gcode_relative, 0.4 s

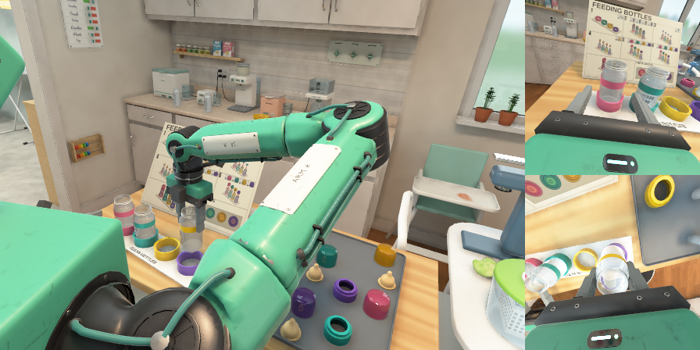R 515 -81 137, -1 -1 -100, -40 -91 1, 53. L 556 188 72, 91 -40 -9, -41 -91 -1, 76. Base. Camera -109 -344 585, 90 13 -42, 17 -98 6

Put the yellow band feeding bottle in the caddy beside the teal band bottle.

T1 G91 G1 X17.1 Y67.5 Z-2.7 A0.0 B0.0 C0.0 S43.9
T2 G91 G1 X-0.2 Y0.7 Z0.0
